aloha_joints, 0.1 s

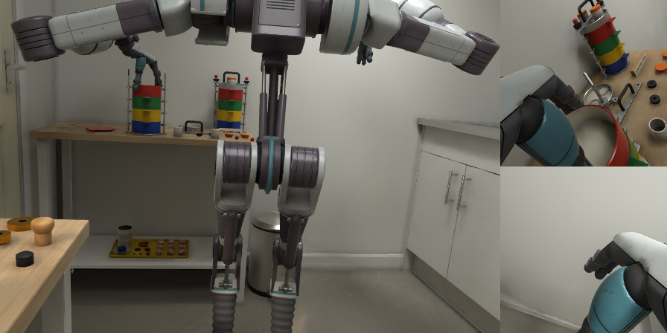R joints 77 73 -25 118 -110 88 -146, 650 -428 1159, 0 0 -100, 100 0 0, 119, tips 21 -14 152, 30 130 154, 6 130 155. L joints -6 69 40 119 92 -61 -17, 547 491 987, 8 -10 -99, -86 50 -12, 115, tips 21 10 153, 29 -125 155, 6 -126 155. Torso joints 442. Base. Camera -1186 60 1023, 98 -1 -20, 0 -100 7
[-0.110, 1.208, 0.696, 2.073, 1.599, -1.057, -0.296, 0.97, 0.021, 0.010, 0.153, 0.029, -0.125, 0.155, 0.006, -0.126, 0.155, 1.350, 1.280, -0.444, 2.056, -1.914, 1.532, -2.553, 1.00, 0.021, -0.014, 0.152, 0.030, 0.130, 0.154, 0.006, 0.130, 0.155, 0.442, 0.000, 0.000, 0.000]

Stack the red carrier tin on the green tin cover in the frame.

[-0.110, 1.209, 0.693, 2.073, 1.598, -1.056, -0.296, 0.76, 0.021, -0.002, 0.156, 0.028, -0.121, 0.156, 0.007, -0.120, 0.156, 1.350, 1.279, -0.445, 2.055, -1.915, 1.533, -2.553, 1.00, 0.021, -0.014, 0.152, 0.030, 0.130, 0.154, 0.006, 0.130, 0.155, 0.442, 0.000, 0.000, 0.000]
